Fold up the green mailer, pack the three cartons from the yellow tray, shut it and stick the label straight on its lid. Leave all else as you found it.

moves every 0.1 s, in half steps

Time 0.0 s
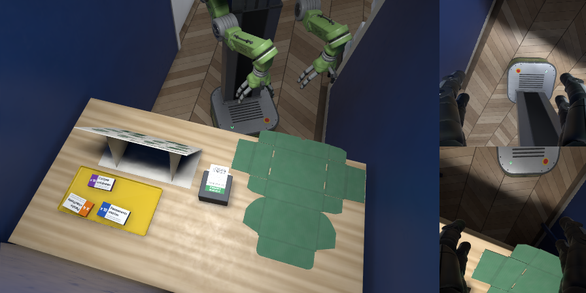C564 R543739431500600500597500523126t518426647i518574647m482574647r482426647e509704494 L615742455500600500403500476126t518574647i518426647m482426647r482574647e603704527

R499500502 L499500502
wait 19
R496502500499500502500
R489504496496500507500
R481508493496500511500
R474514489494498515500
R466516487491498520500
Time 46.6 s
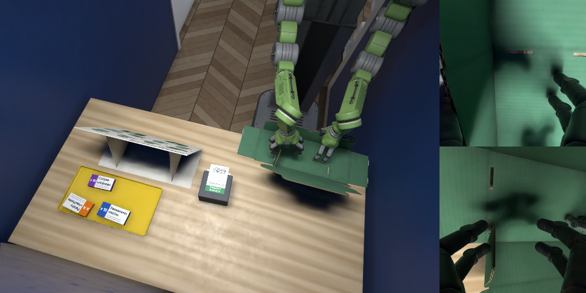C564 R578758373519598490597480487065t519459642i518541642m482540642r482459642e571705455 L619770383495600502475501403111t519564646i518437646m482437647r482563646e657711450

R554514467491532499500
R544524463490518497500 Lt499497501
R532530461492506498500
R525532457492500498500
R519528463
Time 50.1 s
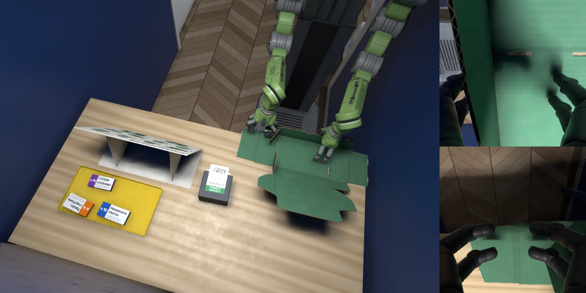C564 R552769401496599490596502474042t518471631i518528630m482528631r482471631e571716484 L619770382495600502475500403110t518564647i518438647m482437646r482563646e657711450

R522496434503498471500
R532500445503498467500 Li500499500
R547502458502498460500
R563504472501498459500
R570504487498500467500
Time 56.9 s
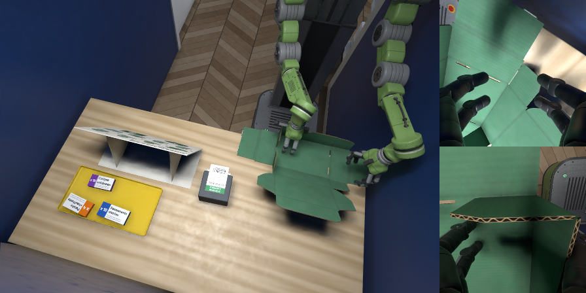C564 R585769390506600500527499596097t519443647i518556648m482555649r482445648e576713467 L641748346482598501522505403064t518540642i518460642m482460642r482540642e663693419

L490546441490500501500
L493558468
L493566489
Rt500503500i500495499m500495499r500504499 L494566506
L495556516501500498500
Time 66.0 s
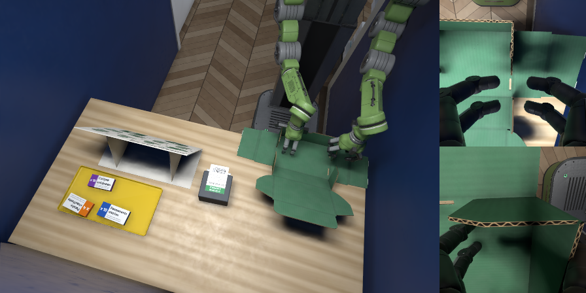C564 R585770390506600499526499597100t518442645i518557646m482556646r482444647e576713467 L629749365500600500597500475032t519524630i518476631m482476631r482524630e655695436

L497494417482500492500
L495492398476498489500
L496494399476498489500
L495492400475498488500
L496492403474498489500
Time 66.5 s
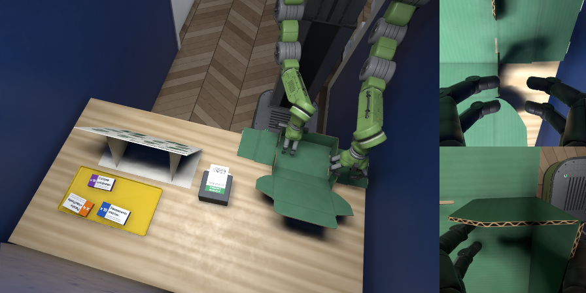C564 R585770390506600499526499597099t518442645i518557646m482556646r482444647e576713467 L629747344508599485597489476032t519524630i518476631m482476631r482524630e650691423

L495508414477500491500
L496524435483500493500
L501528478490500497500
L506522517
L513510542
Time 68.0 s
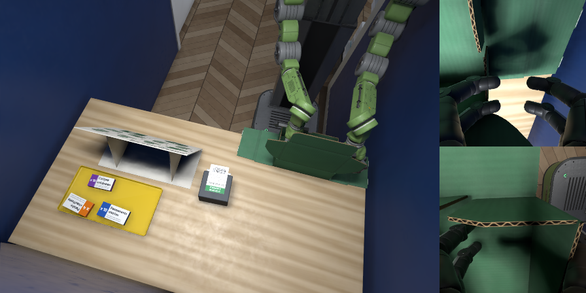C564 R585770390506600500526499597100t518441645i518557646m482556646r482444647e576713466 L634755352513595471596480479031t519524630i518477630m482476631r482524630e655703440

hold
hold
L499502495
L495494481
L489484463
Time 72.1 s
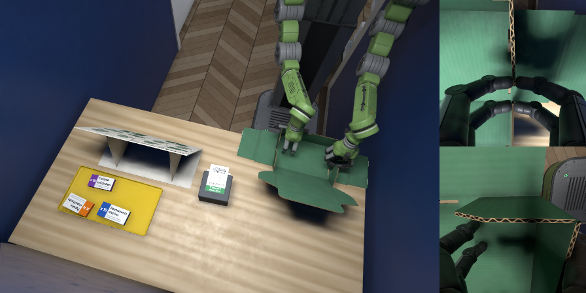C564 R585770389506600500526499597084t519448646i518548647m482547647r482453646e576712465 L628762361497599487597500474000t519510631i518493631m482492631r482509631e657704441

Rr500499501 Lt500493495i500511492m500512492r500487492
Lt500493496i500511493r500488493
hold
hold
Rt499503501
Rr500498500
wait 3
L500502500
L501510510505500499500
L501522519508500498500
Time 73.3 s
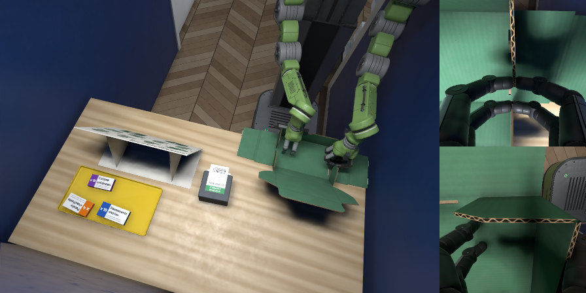C564 R585770389506600500526499597086t519447646i518549646m482549647r482453646e576712465 L628763362497599488597500474000t519509629i518494630m482493630r482507630e657704441

L500534523512500495500
L498546527515500495500
Rt500505501i500499500m500499500r500500501 L494550522514500496500
R501522510t500507501i500496500m500496500r500503500 L493554517514502496500t500494497i500510495
R502500513t500512501i500490500m500489499r500510500 L492552509511502497500
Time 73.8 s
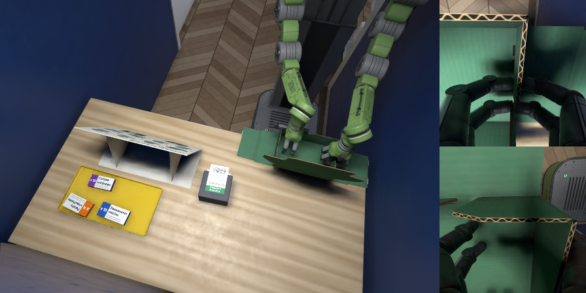C564 R585770389506600500526498597085t519446646i518547646m482546647r482452646e576712465 L627770366500600498596500474000t519510629i518495628m482492630r482507629e655704439

R501470514t500515501i500487500m500487499r500514500 L493548505506500497500
R493430512t500516500i500487499m500487499r500514499 L494534503501498494500
R485400510505502496500t500511499i500487499m500488499r500513499 L497520505498498487500i500510495
R480420511505510499500t500496499i500507499m500507499r500493499 L499514506496500486500
R486462508
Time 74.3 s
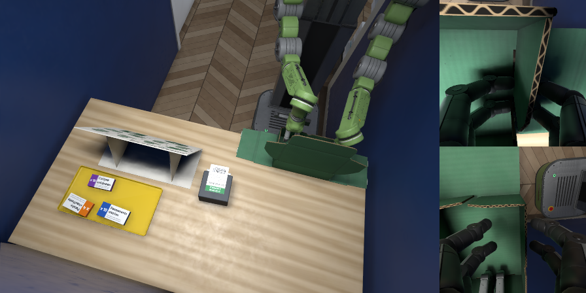C564 R582753392508600504530493595059t519461646i518536646m482536645r482465646e575706465 L626774366508600497596492474000t519510629i518495629m482492630r482507629e653704438

hold
hold
R500500500500500500500 L500500500500500500500
hold
hold
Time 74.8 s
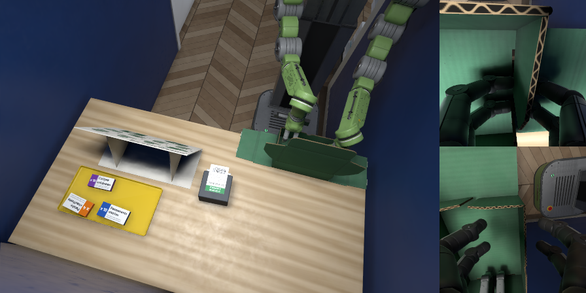C564 R582753392509599505530492595070t519457645i518543645m482542645r482458645e575705465 L626773366508600497596492473000t519509630i518495629m482492630r482507629e653704438

Lt500493496i500511493
hold
hold
R506502501500496500500 L502508508502500501500
R512504503498492499500 L504514514
R498490508500504500500 L503518515502498497500
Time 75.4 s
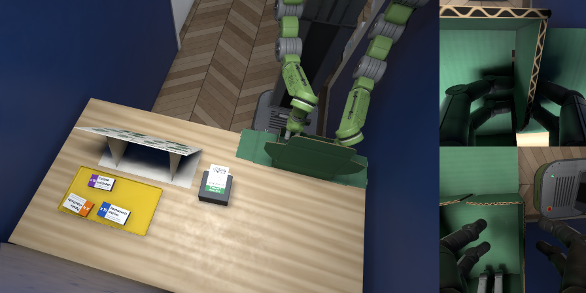C564 R583753392509599505527493596070t519457645i518543645m482542645r482458645e575705465 L626774366507600497596493474000t519509629i518495629m482493630r482507629e653704438

R472468516502526501500 L504516514499498490500
R448462523506552501500 L503514511497500485500
R435478529509568501500 L503514511497500482500
R429490531509576501500 L503514511498500480500
R429492531509578501500 L506516510498500480500
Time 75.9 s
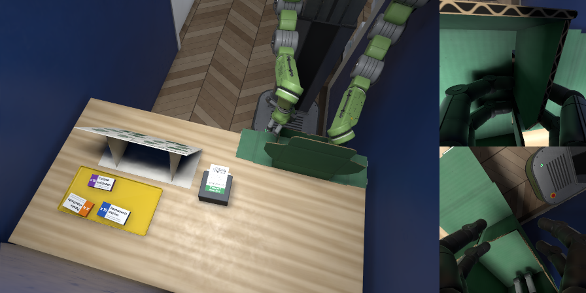C564 R568747399511599505572489568070t519457645i518543645m482542645r482458645e571701470 L626773366519598494595480474000t519510630i518495629m482493629r482507629e650703438

R429494531510578499500 L506516510496500479500m500511494r500489494
R434500531510576494500 L506518510496498479500
R436504530507576488500 L507520508496498479500
R439508529503576483500 L508522509497500477500
R437512528501576482500 L508522509499500481500
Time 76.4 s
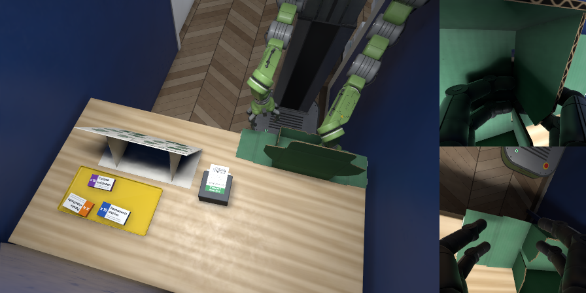C564 R551748407524597499597477506070t519457645i518543645m482542645r482458645e566698477 L626772366532594490591466475000t519511631i518495629m482493630r482508630e646703437

R435514525502574480500
R442540520503554483500 L511524509500498493500
R452578516500524488500
R472574509499506495500
R489536503e496522500
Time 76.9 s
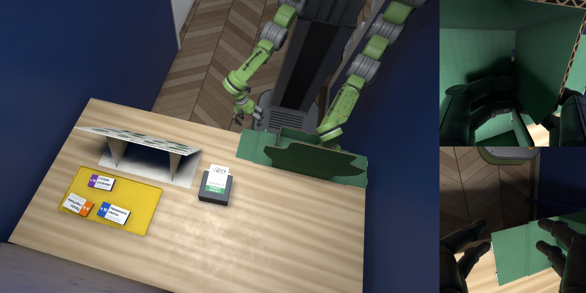C564 R539761410534594491590465475070t519457645i518543645m482542645r482458645e561702480 L626772366533594489591465476000t519512631i518495629m482493630r482508630e646703437

Re502510501
hold
hold
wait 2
R504498500
hold
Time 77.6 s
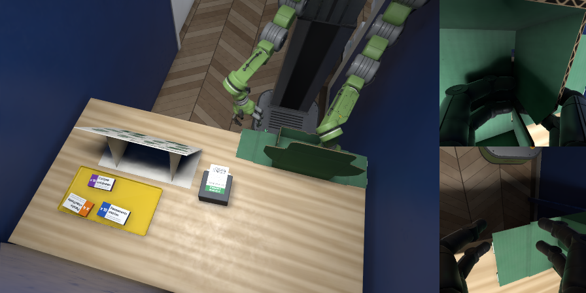C564 R539761411533594491591466475070t519457645i518543645m482542645r482458645e561704480 L626772366533594490591465476000t519512631i518495629m482493630r482508630e646703437

hold
R502500501
hold
R501506498 Lt500487492i500514491m500516490r500483489
R497524494499498497500 Lt500481486i500522482m500524481r500475480
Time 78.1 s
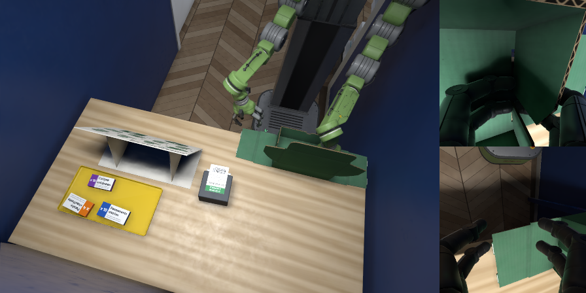C564 R539762411533594491591466476070t519457645i518543645m482542645r482458645e561704480 L626772366533594489591465476000t519511631i518495629m482494630r482508630e646703437

R493544492 Lt500479484i500525479m500527478r500472477
R492552491499498495500
R497544489497500494500
R521522487495500488500
R539496488496500486500
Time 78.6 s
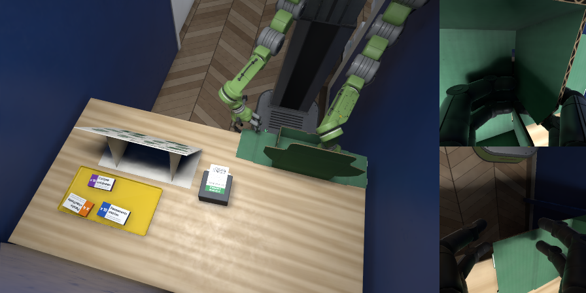C564 R541771408541591490588458478070t519457645i518543645m482542645r482458645e559707477 L626772366533594490591466475000t520511631i518496628m482494629r482507630e646703437

R533466491499500495500 L511524509
R515444495500500504500
R507434495501500510500
R510444494
R523470488500500496500
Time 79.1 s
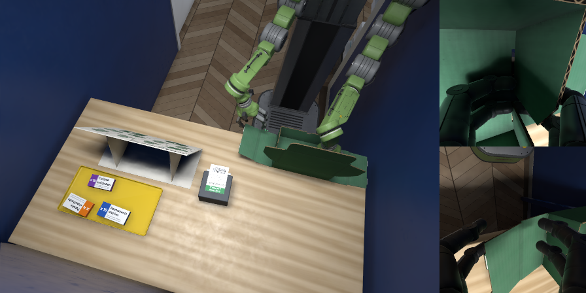C564 R545758406538592490589460477070t519457645i518543645m482542645r482457645e561703478 L626772366533594490591466475000t520511631i518496628m482494629r482507630e646703437

R537498484497500485500
R543516481496500479500
R546514480493500473500
R539490481491498464500
R529464482488500456500r500503501
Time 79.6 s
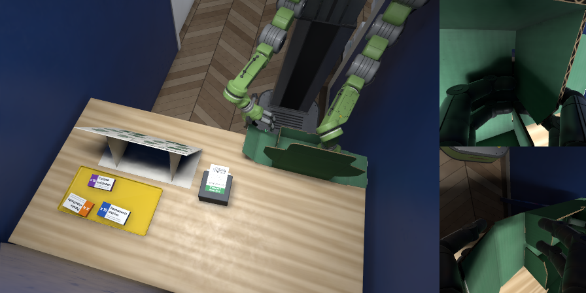C564 R554759402556582486579442480070t519457645i518543645m482542645r482453645e560703476 L626772366533594490591466475000t520511631i518496628m482494629r482507630e646703437

R523450484485500450500
R527446481489500459500r500507501
R542452476499498495500r500507500
R557462469508498530500r500507500
R567468465513498549500r500507500
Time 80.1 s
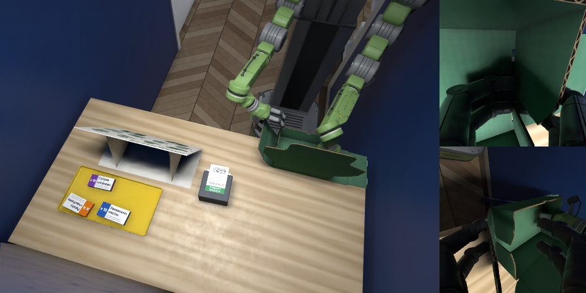C564 R565746396564575484573434481070t519456645i518543645m482542645r482457646e559698474 L626772366533594490591466475000t520511631i518496628m482494629r482507630e646703437

R567476465513500549500t499501500
R561498466508500535500
R551516472502500517500
R529514482500500504500r500502499
hold
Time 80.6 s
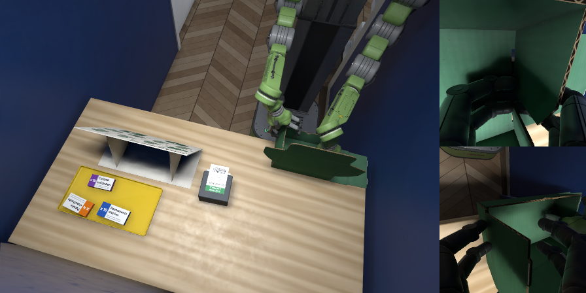C564 R576747389547588488585452478070t518457645i518543645m482542645r482460645e567698471 L626772366533594490591466475000t520511631i518496628m482494629r482507630e646703437

Rr500500499
R494494503499500502500r500500501
R471474506502500508500r500500501
R448456509504500514500t500503495i500496495m500496495r500499500
R430454508504500516500t500507490i500495493m500495493
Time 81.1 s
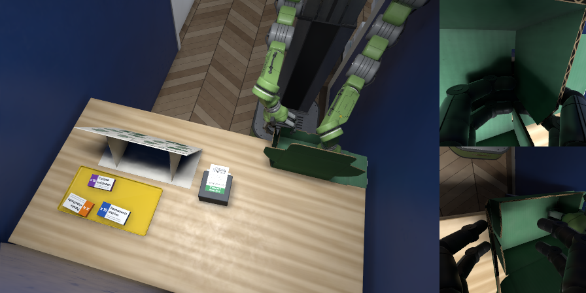C564 R568741391541590489588457478065t518459642i518540642m482539642r482458645e566695471 L626772366533594490591466475000t520511631i518496628m482494629r482507630e646703437

R420466507506500517500t500506492i500496493m500496493
R412476504506500517500t500500501i500496493m500496493r500499500e476484477 Le496504500
R406486503505500519500t500496505i500496493m500496493
R398500508505500519500t500507501i500489499m500490499r500514498
R397514514505500519500t501522493i500476495m500477495r500534490 L511526509501498491500
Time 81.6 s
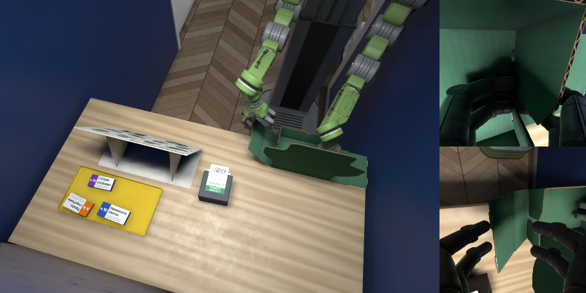C564 R543738393527596493593472476047t518466640i518529634m482529634r482466644e559691466 L626772366533594490591466475000t520511631i518496628m482494629r482507630e646703437

R399526518504500516500t500499499i500503501m500503501r500497499
R413538519504500514500t500494496i500508498m500508498r500491494
R444556514501500505500t500493495r500487495
R479568504499500495500r500497494
R520564493493500480500t500502497i500499499m500499499r500502497
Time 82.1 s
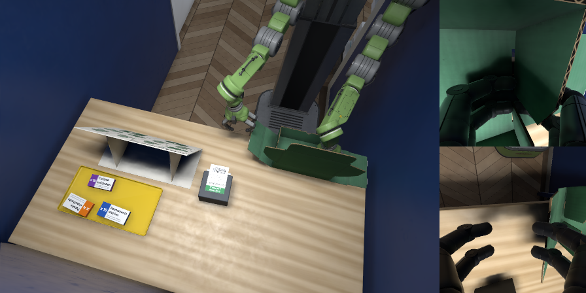C564 R528750396525597494594474476049t519467633i518532632m482533632r482465636e553695464 L626772366533594490591466475000t520511631i518496628m482494629r482507630e646703437

R549552487489500468500t500500499i500501500m500501500r500499499
R570538483487500458500r500501496
R578530481488500454500i500507503
R578516481487500451500i500506502
R567506484488500456500i500505502
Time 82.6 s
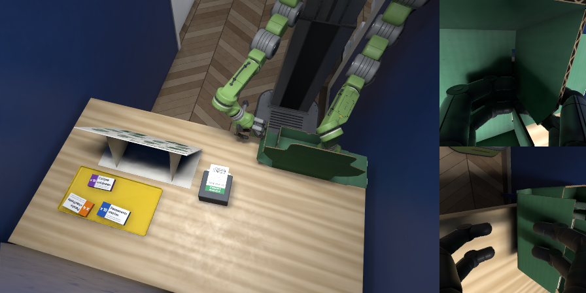C564 R546757391560578485576438481051t518467632i518534632m482533632r482467632e551699464 L626772366533594490591466475000t520511631i518496628m482494629r482507630e646703437

R541500489493502473500
hold
hold
Ri500499500
R508502498499500495500t500500501m500500501r500500501
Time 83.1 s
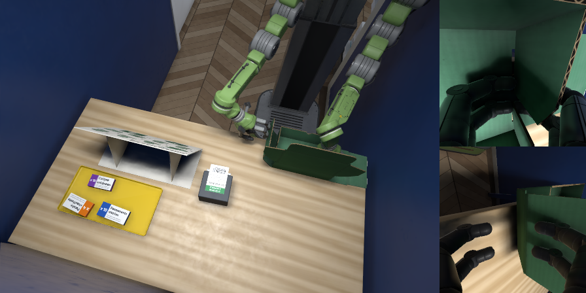C564 R549757390566573483571432482052t518467632i518535633m482533632r482467632e550699464 L626772366533594490591466475000t520511631i518496628m482494629r482507630e646703437

R530504492493500480500
R551504488492500470500
R560500484493500475500i500499500
R561494482495500485500t500500499m500500499r500500499
R560490484498500496500i500499499
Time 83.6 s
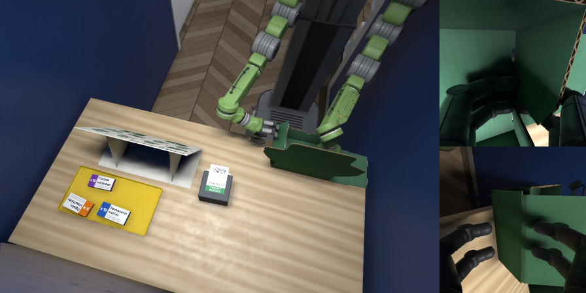C564 R562756387578559480557419486051t518467632i518534632m482533632r482467632e552701463 L626772366533594490591466475000t520511631i518496628m482494629r482507630e646703437

R559490486502500504500i500499499
R555490485503500511500
R546494488504500516500
R533498491508500530500i500501501m500500501
R520500493511500541500
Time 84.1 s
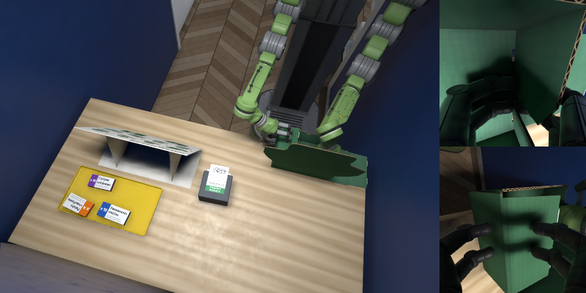C564 R573754384567572483570431482050t518467632i518532631m482533632r482467632e559701465 L626772366533594490591466475000t520511631i518496628m482494629r482507630e646703437

R514504496511500545500
R511510497512500546500m500499500r500501500
R511514497514500547500m500500499
R509516496511500548500t500504499i500496499m500497499r500504499
R505522499507502548500i500494498m500495499r500506498
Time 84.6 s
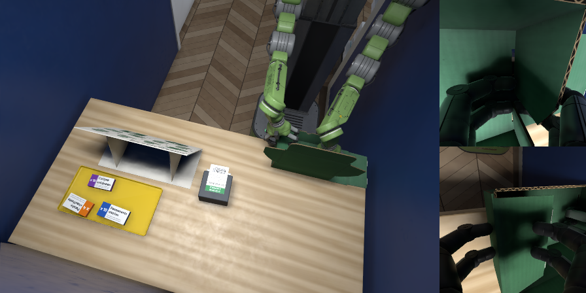C564 R574758384532594491591466477047t518469631i518532631m482531631r482469631e567700465 L626772366533594490591466475000t520511631i518496628m482494629r482507630e646703437

R502528501500502548500t500509497i500486495m500487496r500514495
R499530502496502546500t500506498i500488496m500489496r500510496
R499530502493502540500t500502500i500495499m500497499r500503500
R500528504491502527500i500499501m500501501r500501501
R499528509488502516500t500501500m500501501r500502501
